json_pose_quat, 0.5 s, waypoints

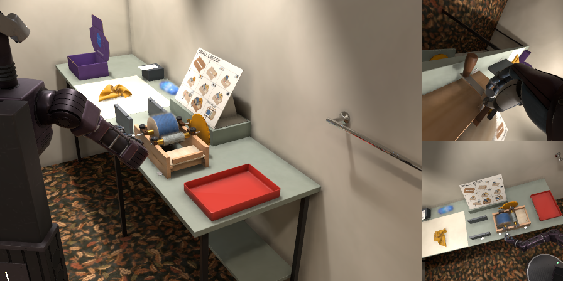R 587 -194 95, 60 -72 -33, 66 69 -31, 13, tips 12 26 104, 21 53 105, 4 51 105, -9 36 47, -19 35 43. Base. Camera -1055 -660 963, 88 6 -47, 7 -100 1
{"arm": {"position": [0.587, -0.194, 0.095], "rotation": [0.475, 0.220, 0.786, -0.327], "gripper": 0.013, "thumb": [0.012, 0.026, 0.104], "index": [0.021, 0.053, 0.105], "middle": [0.004, 0.051, 0.105], "ring": [-0.009, 0.036, 0.047], "little": [-0.019, 0.035, 0.043]}, "base": [0.000, 0.000, 0.000]}

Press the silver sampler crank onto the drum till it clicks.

{"arm": {"position": [0.592, -0.200, 0.096], "rotation": [0.472, 0.211, 0.786, -0.339], "gripper": 0.000, "thumb": [0.014, 0.044, 0.098], "index": [0.018, 0.041, 0.101], "middle": [0.004, 0.043, 0.102], "ring": [-0.009, 0.037, 0.047], "little": [-0.018, 0.036, 0.043]}}
